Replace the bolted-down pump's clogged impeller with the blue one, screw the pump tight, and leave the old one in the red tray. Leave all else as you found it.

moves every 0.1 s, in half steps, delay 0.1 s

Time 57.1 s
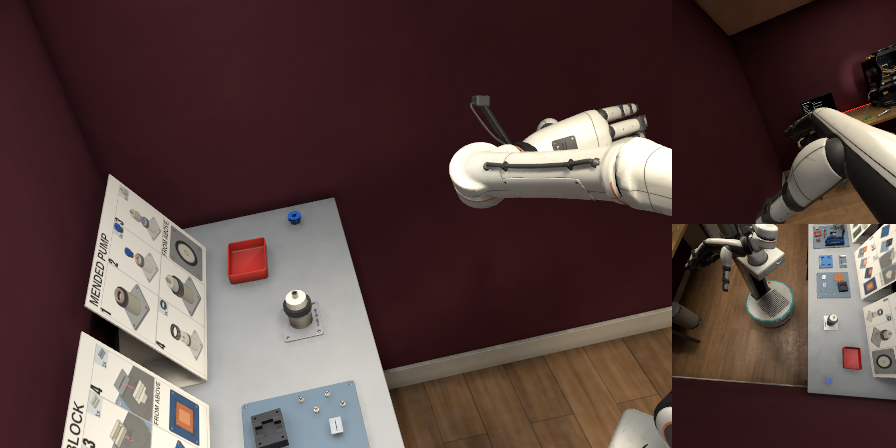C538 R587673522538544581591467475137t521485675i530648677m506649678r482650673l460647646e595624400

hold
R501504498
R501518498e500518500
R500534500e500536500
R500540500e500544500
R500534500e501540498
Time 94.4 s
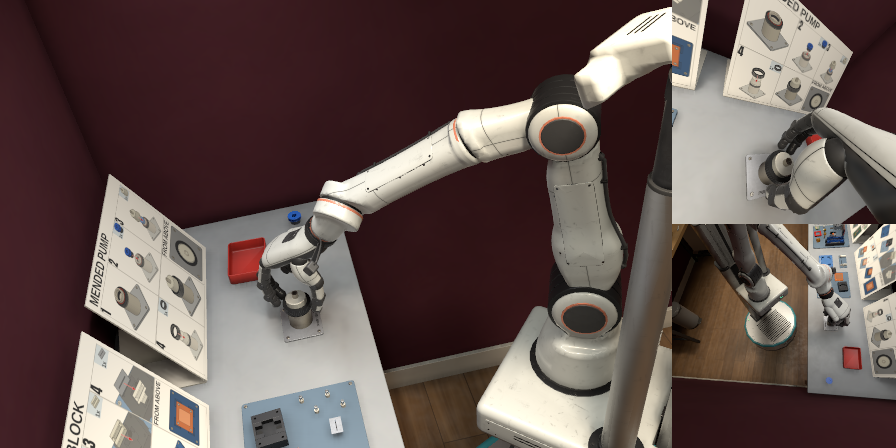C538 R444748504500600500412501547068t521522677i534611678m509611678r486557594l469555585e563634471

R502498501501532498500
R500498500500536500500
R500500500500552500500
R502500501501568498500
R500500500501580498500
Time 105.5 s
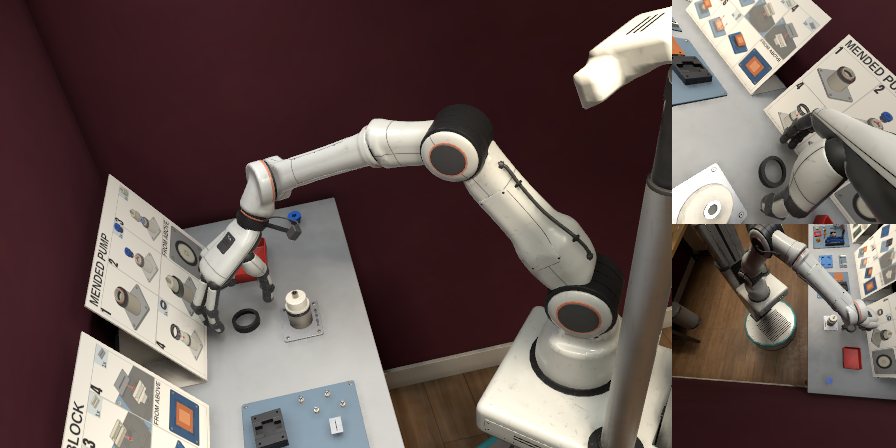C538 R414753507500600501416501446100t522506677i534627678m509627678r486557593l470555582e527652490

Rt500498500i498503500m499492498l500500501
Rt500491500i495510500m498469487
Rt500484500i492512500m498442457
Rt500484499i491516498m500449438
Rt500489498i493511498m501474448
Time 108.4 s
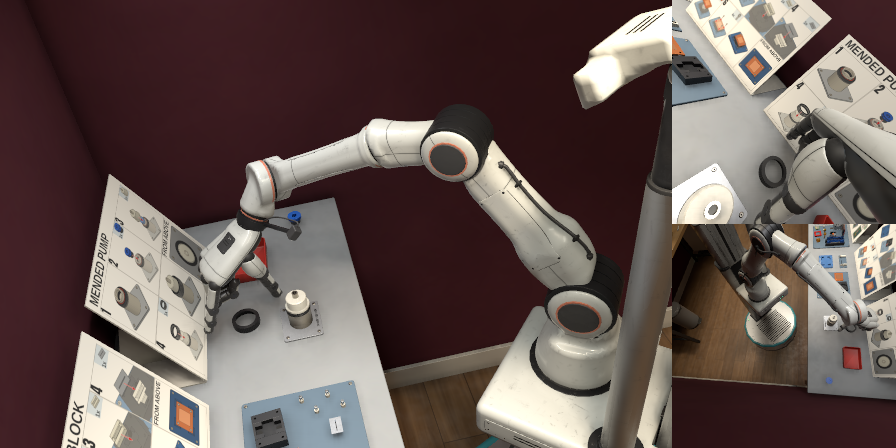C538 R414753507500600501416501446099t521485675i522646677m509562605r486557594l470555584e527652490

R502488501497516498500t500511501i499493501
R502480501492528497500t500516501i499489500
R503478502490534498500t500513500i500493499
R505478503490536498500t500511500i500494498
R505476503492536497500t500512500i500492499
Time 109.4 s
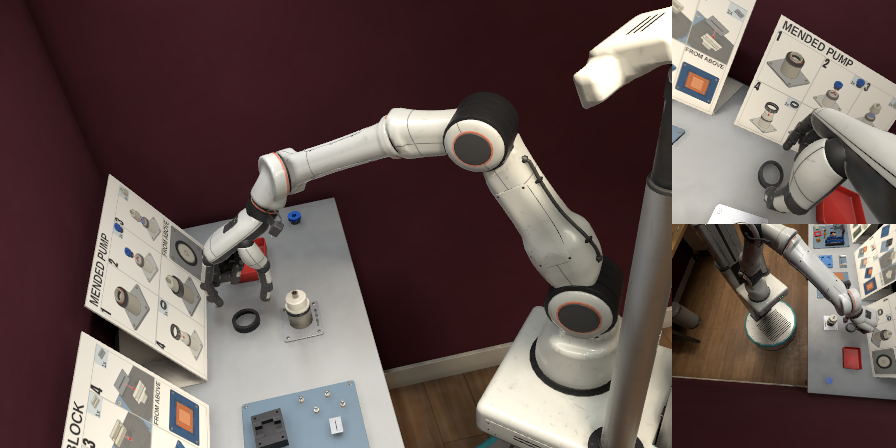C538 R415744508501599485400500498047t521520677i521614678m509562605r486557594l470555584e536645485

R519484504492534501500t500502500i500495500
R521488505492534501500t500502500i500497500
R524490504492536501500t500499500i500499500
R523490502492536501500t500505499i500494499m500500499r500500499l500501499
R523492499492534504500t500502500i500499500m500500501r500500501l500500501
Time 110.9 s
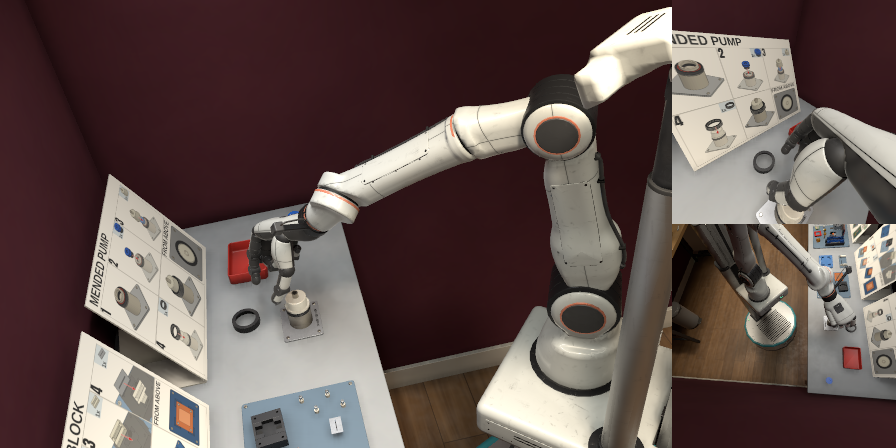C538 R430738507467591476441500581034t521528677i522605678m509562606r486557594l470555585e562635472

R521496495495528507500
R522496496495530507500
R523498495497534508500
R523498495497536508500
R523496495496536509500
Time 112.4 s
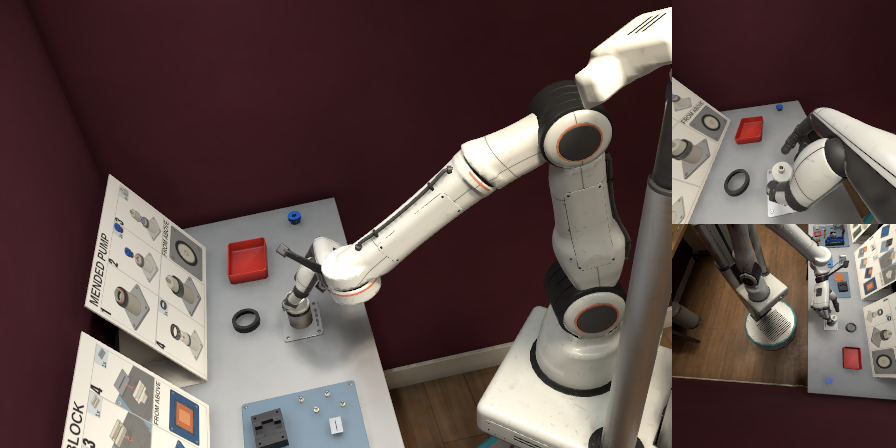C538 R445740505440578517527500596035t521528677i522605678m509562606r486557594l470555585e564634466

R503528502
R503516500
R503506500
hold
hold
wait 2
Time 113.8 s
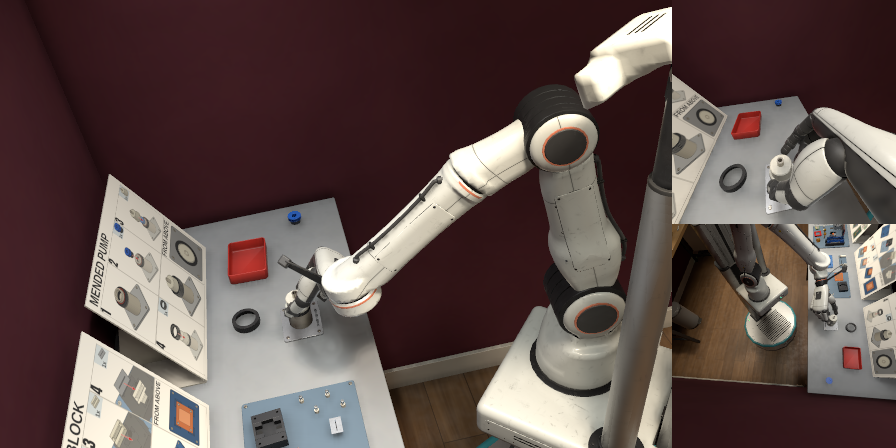C538 R445746505440578517527500596029t522531677i522601678m509562606r486557594l470555585e559635466

Rt500504500i500494500
R503498500500502500500t500504500i500494500
Rt500504500i500497500
R502498501t500503499i500495498m500500499r500500499
Rt501508498i501489497m500500496r500501496l500501497
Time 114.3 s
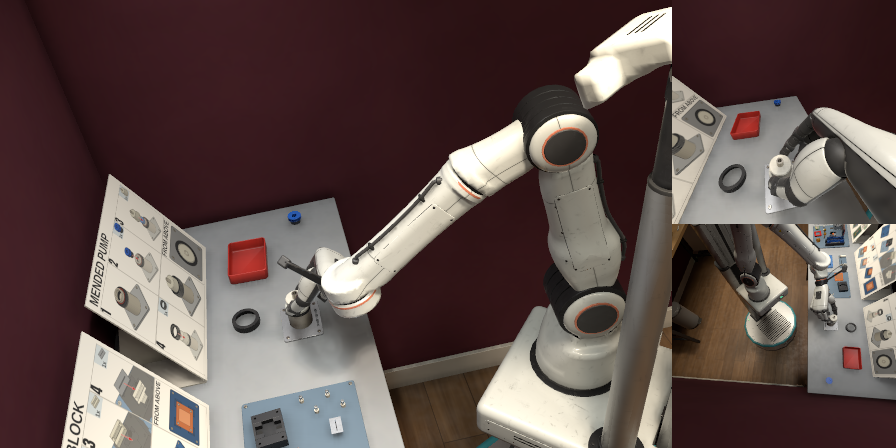C538 R445746505440578517528500596022t522536677i522597679m509562606r486557594l470555585e559635466

Rt501514497i502484496m500499495r500500496l501500496
Rt501515496m500500495r500500496l501501496
Rm500500495r500500496l501501496
R502490501t501515497m500500496r500500496
R502480501t501514497i501485496m500500496r500501496l500500497
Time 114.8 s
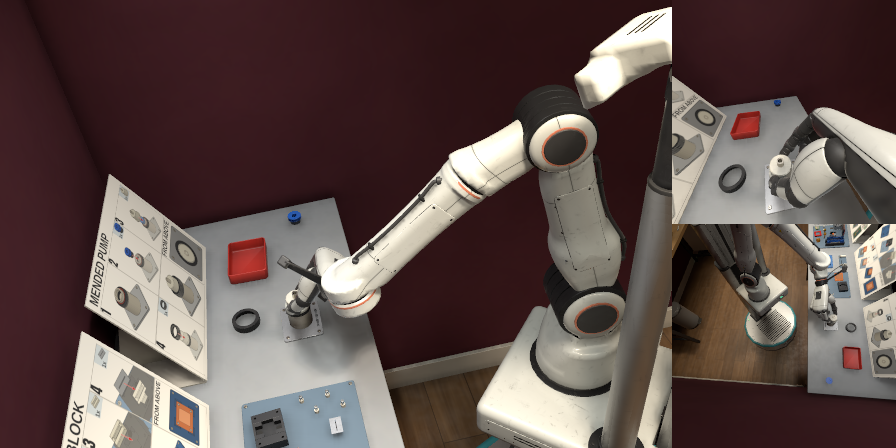C538 R445746505440578517528500596021t522537676i522595678m509562598r486557588l470557579e559635466

R502470501m500500496r500501496l500500497
R500466497500498500500m500500496r499501496l500501497
R484474474500494500500m500500496r499501496l500501497
R465486449500490500500
R454504431500488500500m500501497r500502498l500501498
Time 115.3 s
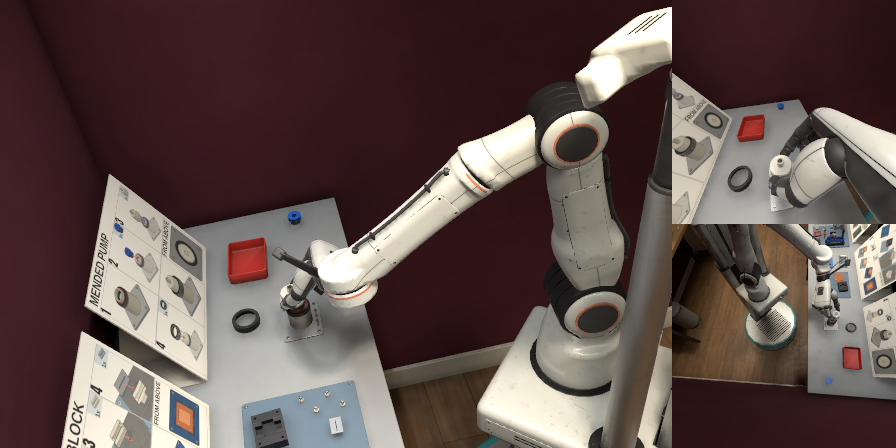C538 R442739501440578515525500597021t521536676i521595678m509562592r486558582l470558574e562634466

R452518429500488500500
R456534434499486502500m500502499r500502498l500501499
R460544442499486502500
R473550459499488502500
R484550474499490502500
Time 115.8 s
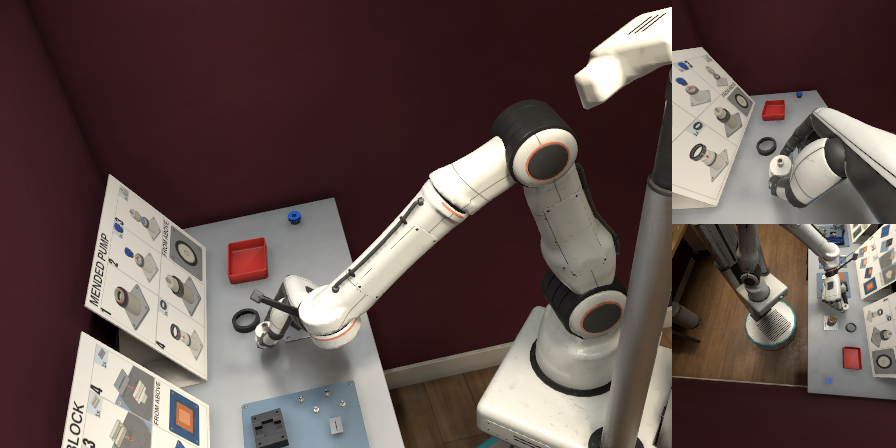C538 R430747483439579509514500599022t521536676i521595678m509564589r486561579l469559572e551637462

R494542491499492502500
R500532497499494502500
R503522500
R503514502
R503510502
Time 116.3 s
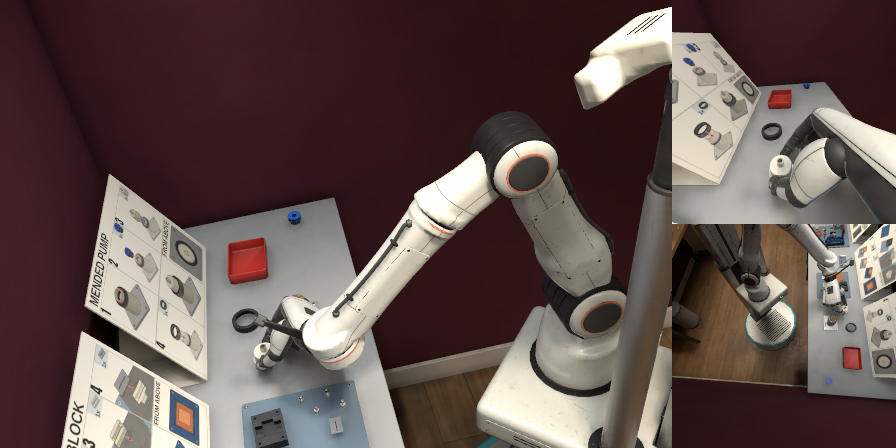C538 R428757480438578506509500600022t521536676i521595678m509564589r486561579l469559572e543640460

R502508501
hold
hold
hold
R502498501500498500500t500511498i502489498
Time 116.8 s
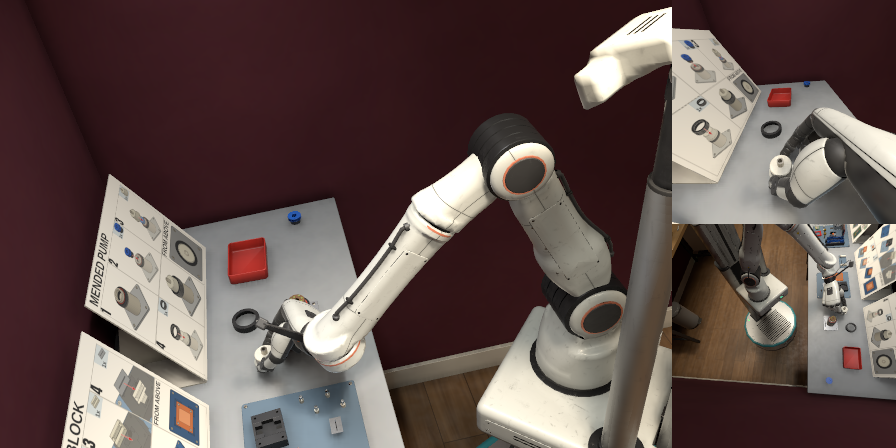C538 R428759480438578506509500600022t521536676i521595678m509564589r486561579l469559572e542641460

Rt500504499i501496499
Rt500499500i500501500
Rt500499500
Rt501498500i500501500
R503494502t500498500i500502500
R504478501t500495500i500506500m500499502r500499502l500499502
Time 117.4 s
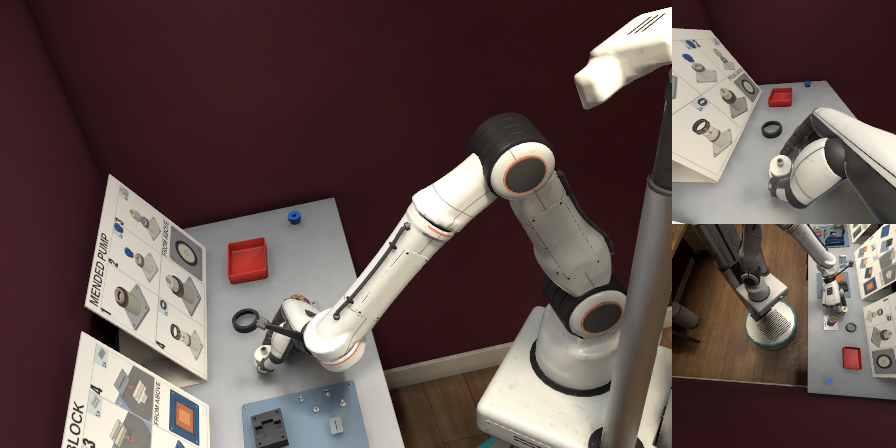C538 R428759480438578505508500600025t521534676i521597678m509564589r486561579l469559572e543641460

R502458504500502500500i500506500m500499508r500496504
R501446523500506500500m500497510r500498508l501497507
R503444544500510500500m500499510r500499506l501499504
R511450561499512502500m499500507r500500504l501498507
R522456569500514503500m500500503r500500503l501499506
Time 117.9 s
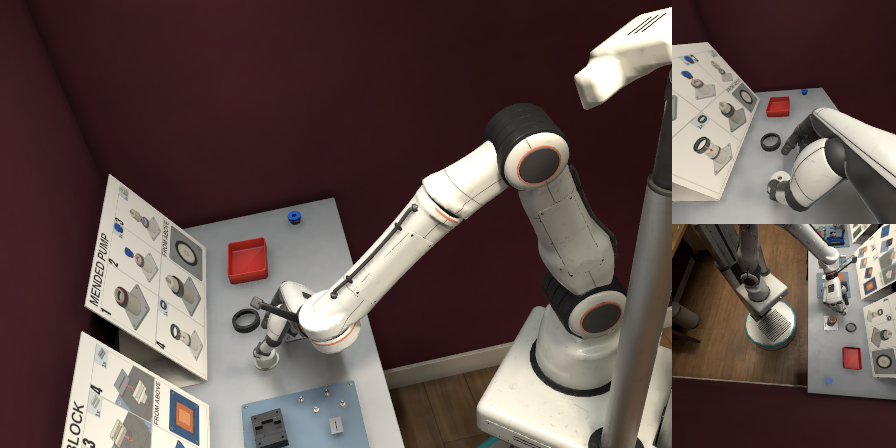C538 R429748485438578508512500599031t521530676i521603678m509561600r486558587l469557578e549638462

R542462566500514503500m500500503r500500503l501498504
R558470556502514501500r500500503l501500502
R568484546502514501500r500500503
R566502539502512501500r500500503
R540522523502508501500l500500501
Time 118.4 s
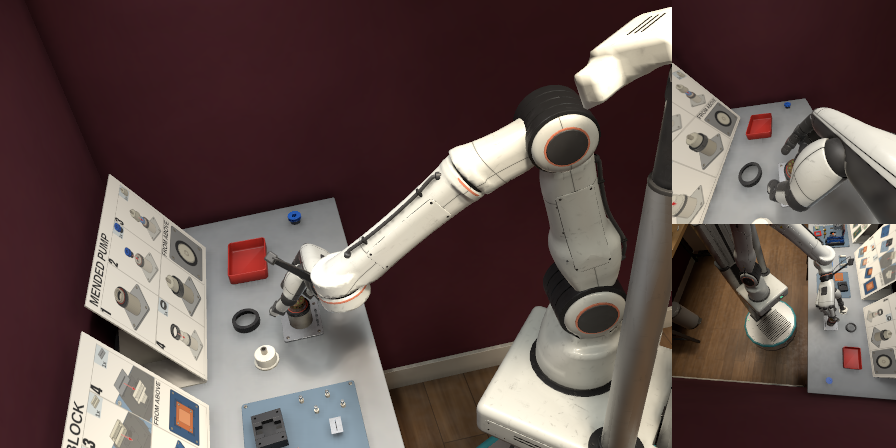C538 R440740502438577515524500597032t521529676i521604678m509561605r486557592l470555584e561635466

R514534508
R500534500
R500524500
R503512500
R503502500
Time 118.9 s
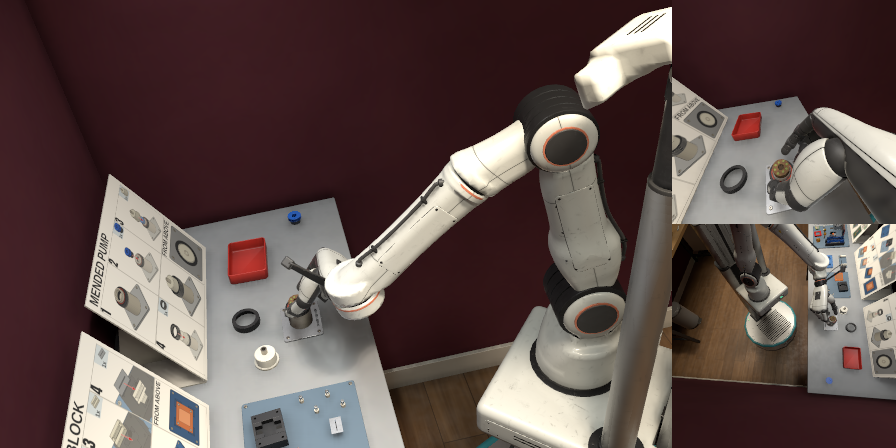C538 R445747505438577518527500596032t521529676i521604678m509561605r486557594l470555585e559635466

hold
hold
Rt500504500i500494500
hold
Rt500504500i500494500
Rt500503501i500494500
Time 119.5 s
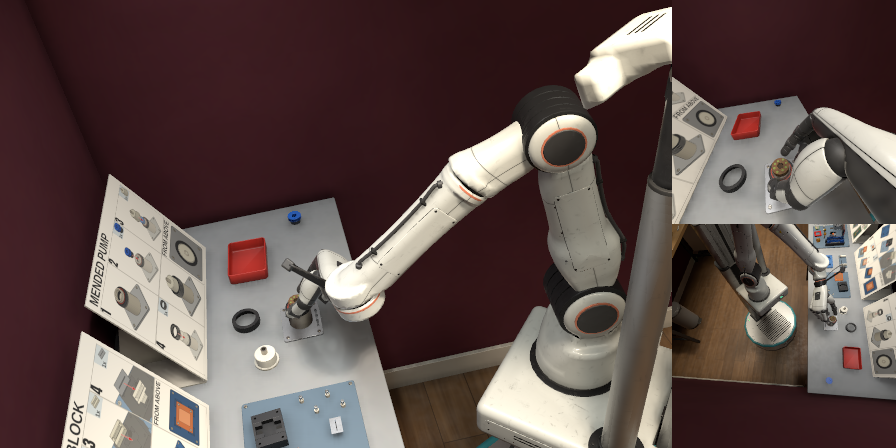C538 R445747505438577518527500596027t521532676i521599678m509561605r486557594l470555585e559635466

Rt500503501i500494500
Rt500504500i500494500
Rt500506500i500494500
Rt500506500i500494500
Rt500505500i500499500
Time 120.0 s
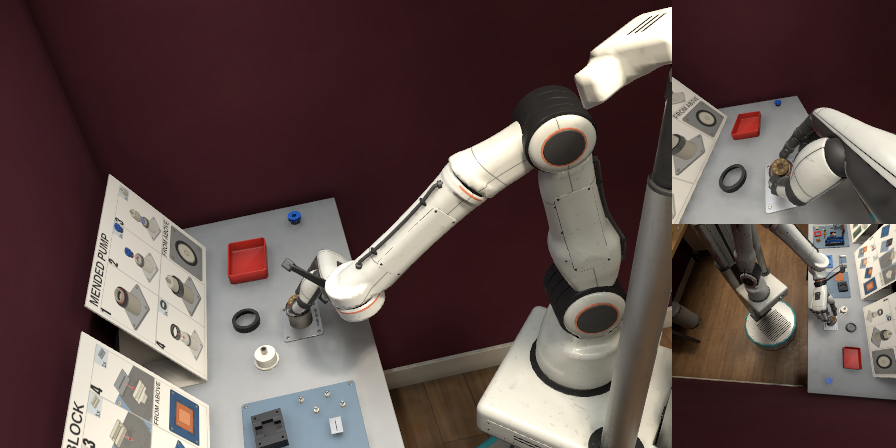C538 R445747505438577518527500596017t521538677i522592679m509561605r486557594l470555585e559635466

Rt500504498i501494498l500500499
Rt501509497i502488496m500501497r500500497l500501497
Rt501514496i502483495m500499495r500500496l501501496
R500496500t501515496m500500495r500500496l501501496
R500478500m500500495r499500496l501501496
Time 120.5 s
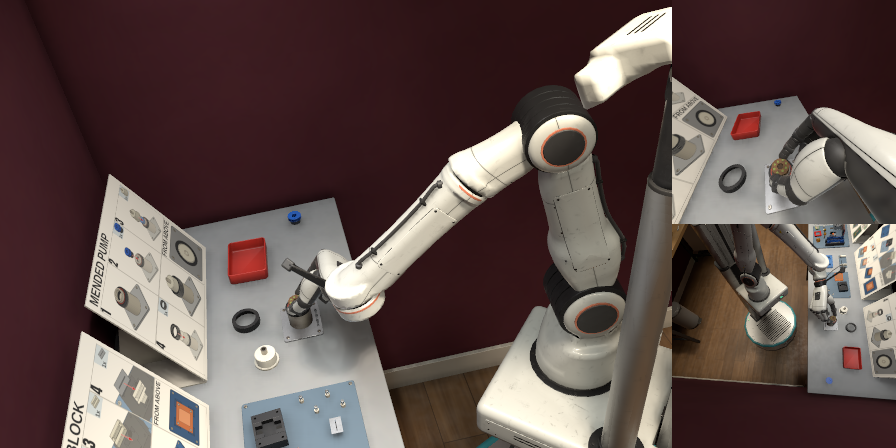C538 R445747505438577518527500596015t521540676i522590678m509562602r486557591l470556582e559635466

R499462504m500500495r499500496l501501497
R481466531499504502500m500500496r500501496l501501497
R460484560500508500500m500500496r500501496l500501497
R447500578500510500500m500500496r500501496l500501497
R444504583500510500500m500500496r500501496l500501497
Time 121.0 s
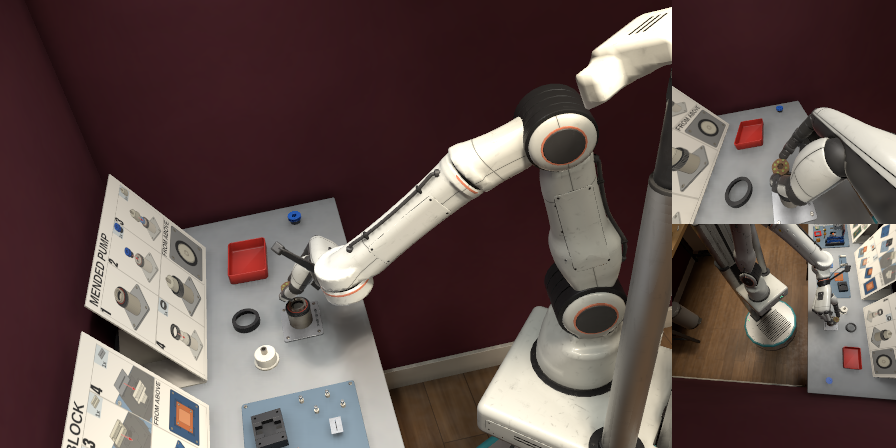C538 R439741513439577520531500595014t521540676i522590678m510562594r486558584l470558576e554636468

R445508586502510501500m500501496l500501497
R445510586502510501500r499502498
R445512586502510501500t502515497m500502498r499502498
R443512585500510503500
R444512583500510503500
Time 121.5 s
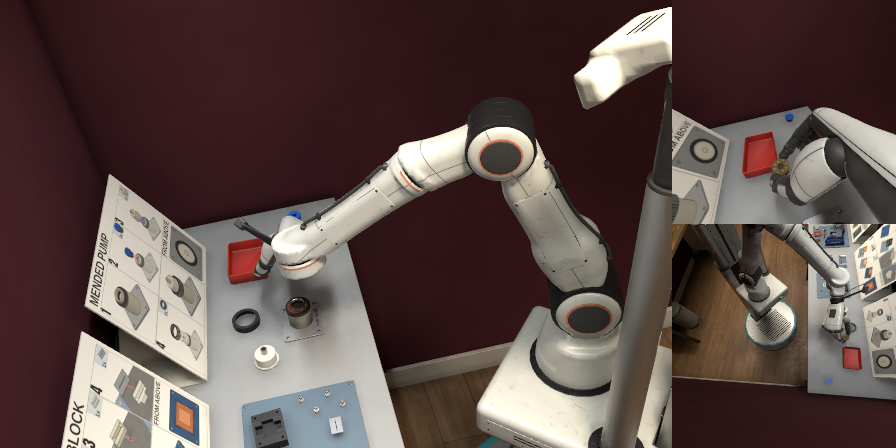C538 R424744534441577524538500592015t521540676i522590678m510563590r486560580l469559573e539642473

R446512584502510501500
R450512578503510502500
R459508564503508502500
R477502535
R495498511
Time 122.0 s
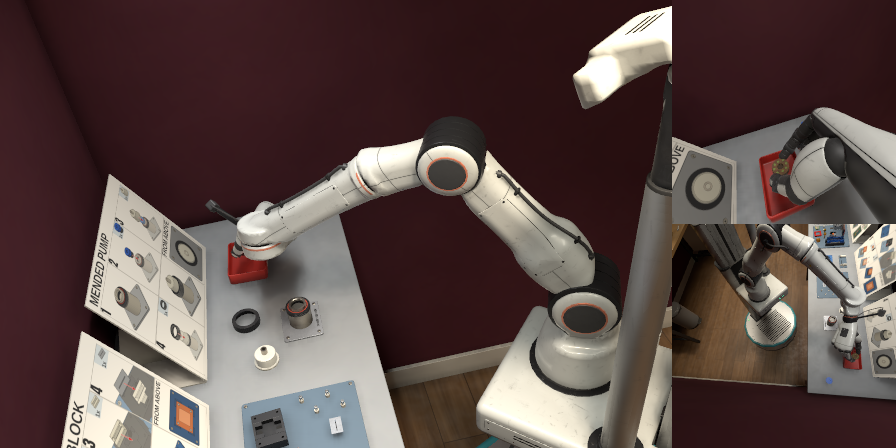C538 R410748555444577529546500589016t521540677i522590678m510564589r486560580l469559572e523653482

R503498500
hold
hold
hold
R501508496
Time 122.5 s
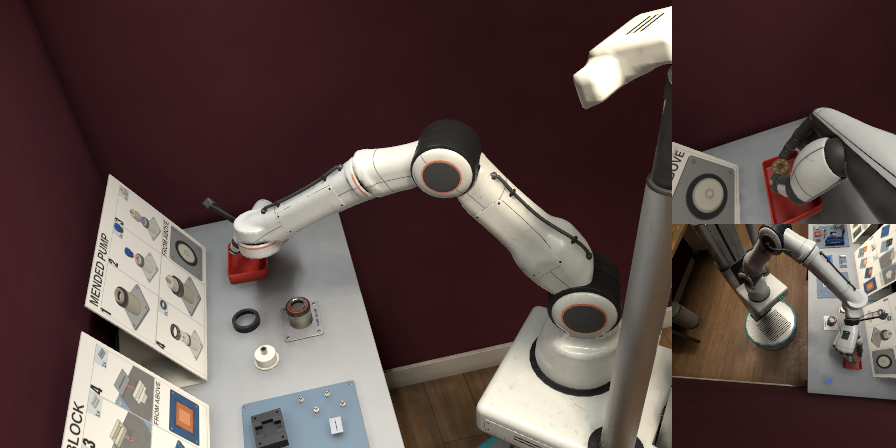C538 R409748557443577530546500589016t521540677i522590678m510564589r486560580l469559572e522654482

R500520493
R502532494
R503534500
R503530500
R502520501
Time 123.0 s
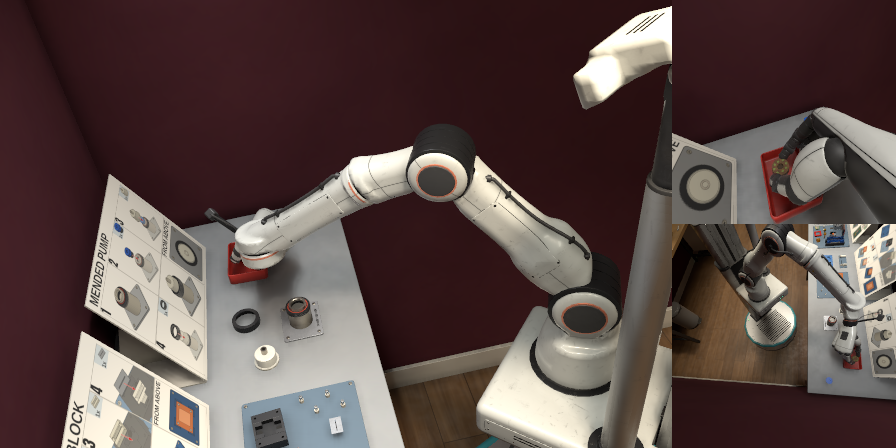C538 R409754556443577530546500589016t521540677i522590678m510564589r486560580l469559572e520656483

hold
R504502501
hold
hold
Rt501511497i502488497
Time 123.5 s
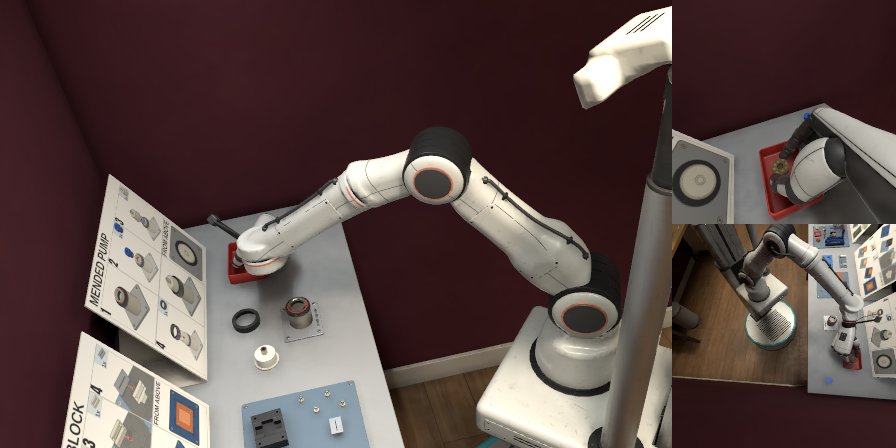C538 R409757556443577530546500589016t522540677i522590678m510564589r486560580l469559572e519657483

Rt500504499i500496499
Rt500499500i500501500
Rt500499500i500501500
Rt500498500i500502500
R502496501t500498500i500502500
R502488501t500495500i500506500m500499502r500499502l500499502
R502478501t500490500i500511500m500500503r501496504l500500504
R503464500i500511500m499497511r500498508l501497507
R507456505500502500500m499497511r500499506l501499504
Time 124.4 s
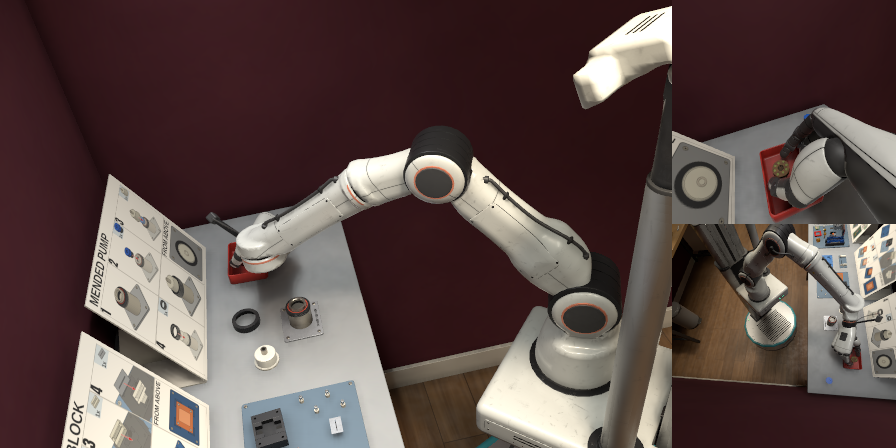C538 R409755556443577530546500589027t521533677i521598678m510564591r486558582l469559574e519657483

R523462526499506502500m499499510r500500504l501498506
R545478551499510502500m500501505r500500503l501498504
R556488566500512500500r500500503l501498504
R558494568500514500500m500500502r500500503l500500502
R558498568500514500500r500500503l500500502
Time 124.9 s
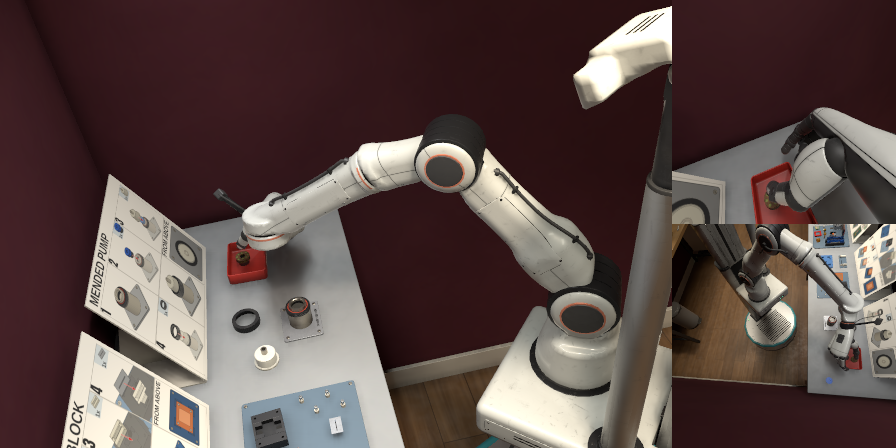C538 R418748567445577534553500585035t521527677i522606678m509562604r486557591l470555583e525653486

R558498568500514500500m500500501r500500503
R559500569501514498500
R559504566501514498500
R552504558500512500500
R541502546502510501500
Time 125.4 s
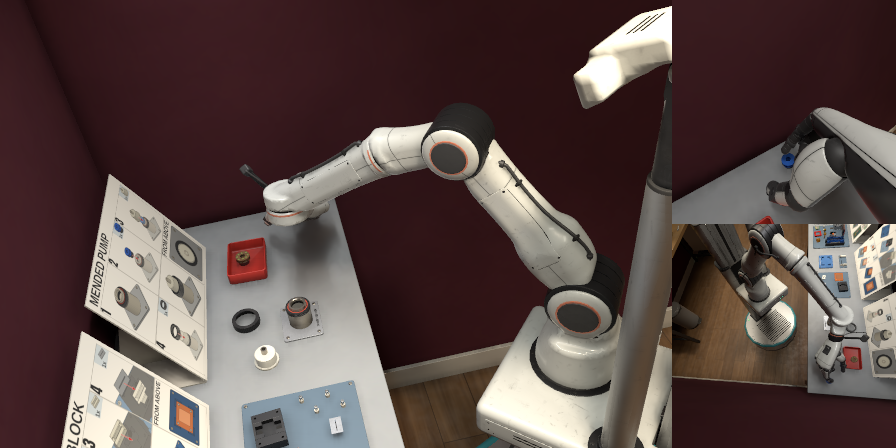C538 R432748584450577540562500578035t522527677i522606678m509561605r486557594l470555585e528652491

R525498527502508501500
hold
hold
R501498498501500498500
R501498498
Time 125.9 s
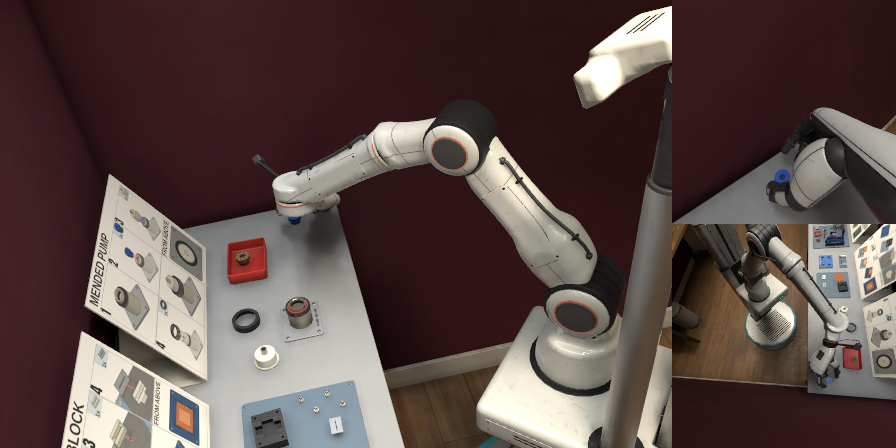C538 R437749591451576542566501575035t522527677i522606678m509561605r486557594l470555585e529652493

R501502498t500503500i500496500
R498518496t500505500i500494500
R496536495t500505500i500494500
R498542496t500505500i500494500
R501538498t500504500i500494500
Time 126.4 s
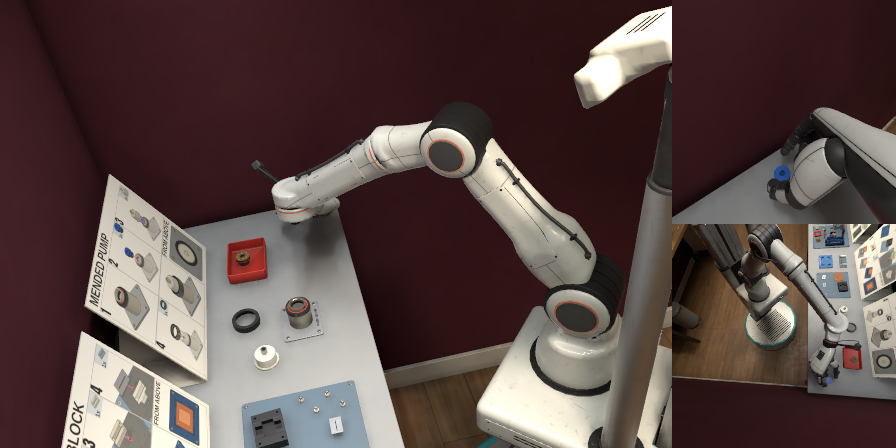C538 R437754590452577543566500575027t522532677i522600678m509561605r486557594l470555585e526655494

R503520500t500504500i500494500
R503506500t499504500i499494500
Rt500504500i500494500
Rt500505500i500493500
Rt500505500i501493500
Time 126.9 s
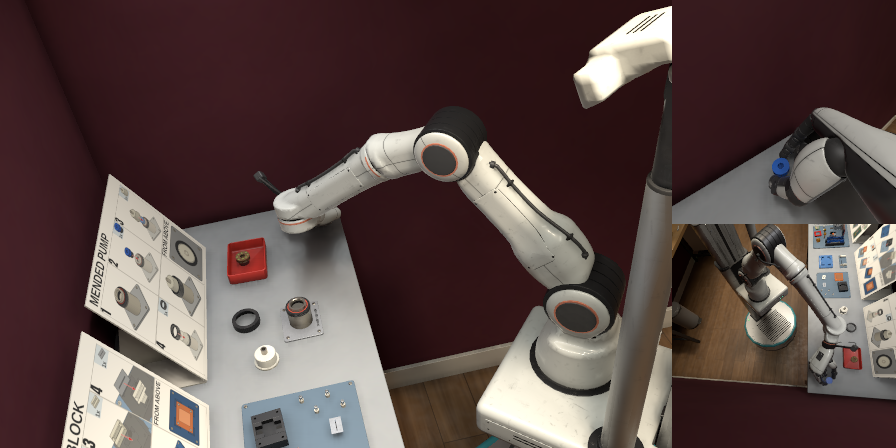C538 R437758590452576543566500575017t521538677i522591679m509561605r486557594l470555585e525656495

Rt500503499i500495498
Rt500509497i501490496m500500497r500501497l501501497
Rt501515496i502485495m500499495r500500496l501501496
Rt501517496m500500495r500500496
Rm500500495r500500496l501501496
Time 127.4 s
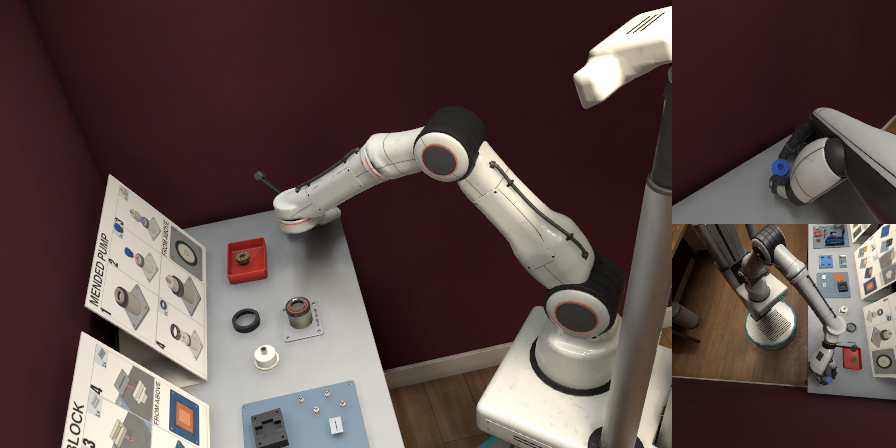C538 R437758590452577543566500575015t521539676i522588678m509562603r486557591l470556582e525656495

Rm500500495r500500496
Rm500500496r500500496l501501497
Rm500500496r499501496l500501497
R501496498m500500496r499501496l500500497
Rm500500496r500501496l500501497
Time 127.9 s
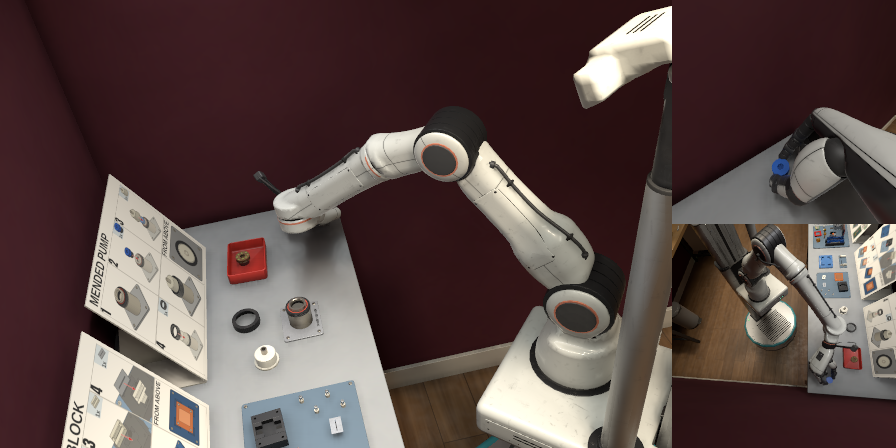C538 R437758590452577543566500575015t521539676i522588678m509562595r486557585l470558577e525656495

Rt502515496m500501496r500501497l500501497
hold
Rm500502498r499502498l500501498
R503492500
R503482500
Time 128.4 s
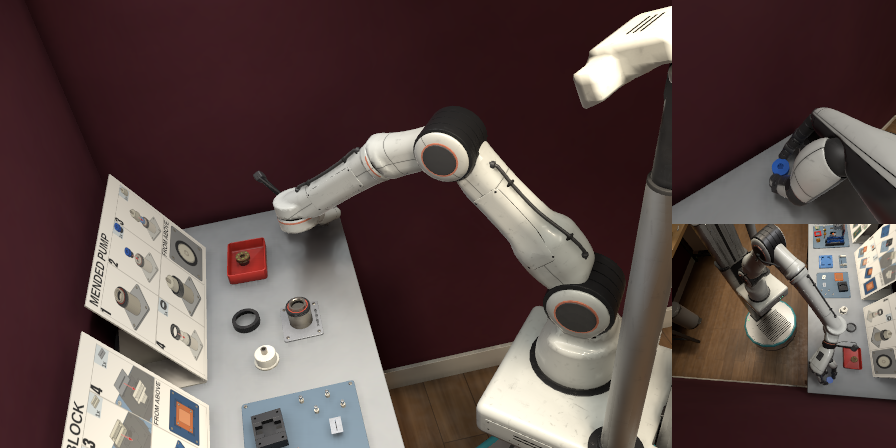C538 R437758590452577543566500575015t522539676i522589678m509563590r486559580l469559573e525656495

R504464491500498500500
R504448473500494500500
R508442447500488500500
R512452418500486500500
R511466400500484500500
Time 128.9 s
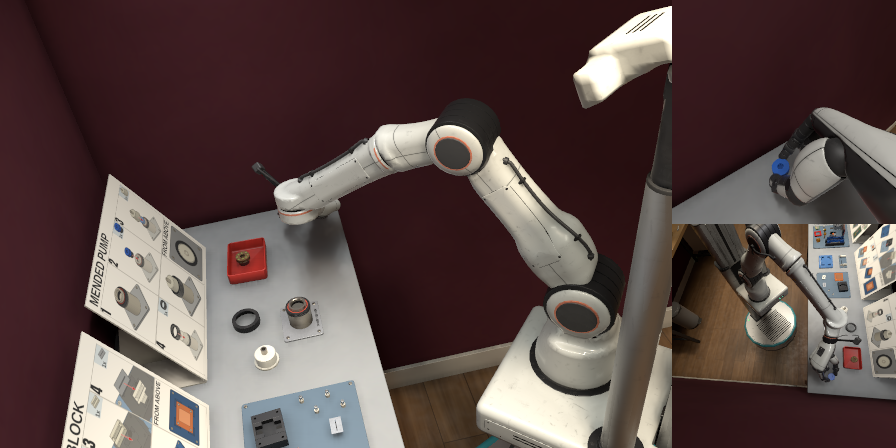C538 R437748584450576540562500578016t522539676i522589678m509564589r486560580l469560572e532650490

R512476393500484500500
R513486394498484499500
R512490393498484499500
R512494393497484500500
R513496392497484500500
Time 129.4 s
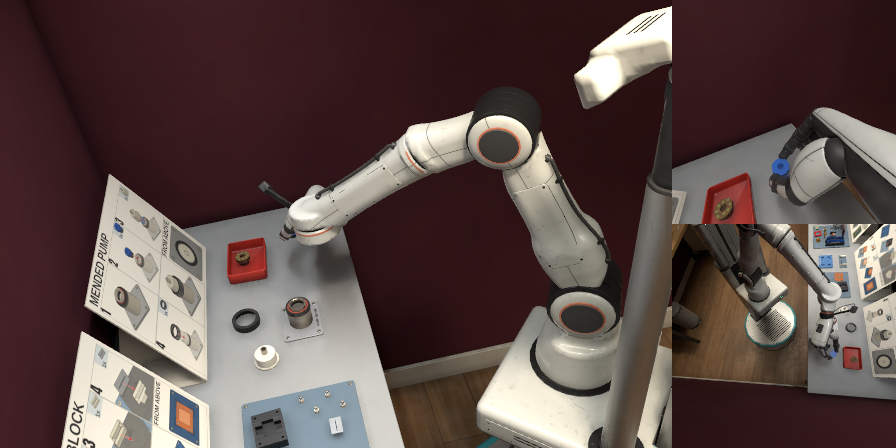C538 R440742555444576533551499586016t522539676i522589678m509564589r486560580l469560572e545640477

R513496392498484499500
R513496392498484499500
R512498393498484499500
R513498392497482500500
R513498399497482500500
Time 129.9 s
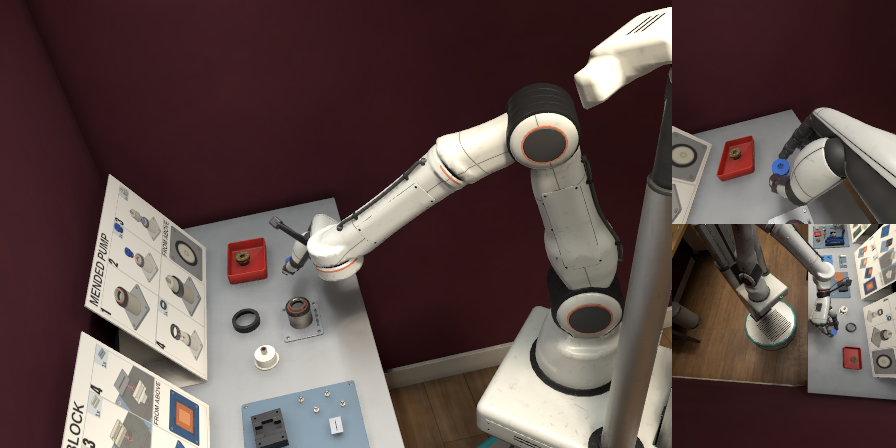C538 R443741523440576524537499593016t522539676i522589678m509564589r486560580l469560572e558635468

R510496409498484499500
R506498436498490499500
R504500471
R502500494
hold
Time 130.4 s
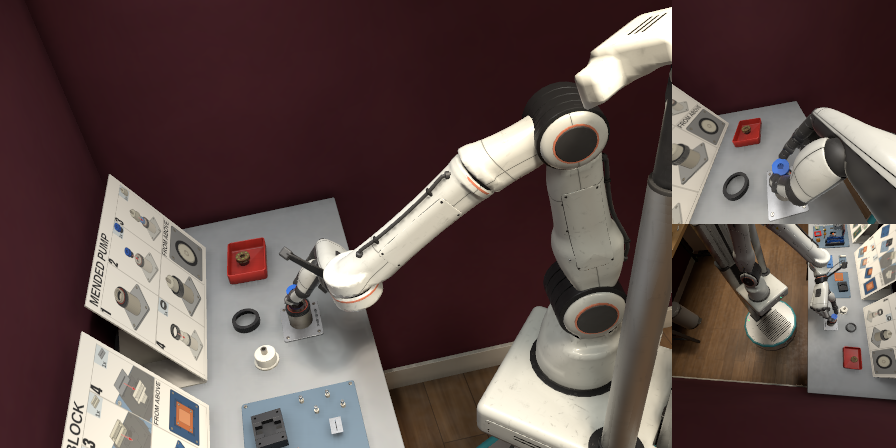C538 R445741505438576519528499596016t522539676i522589678m509564589r486560580l469560572e563634466

R502498501498498499500
hold
hold
R502510501
R502520501
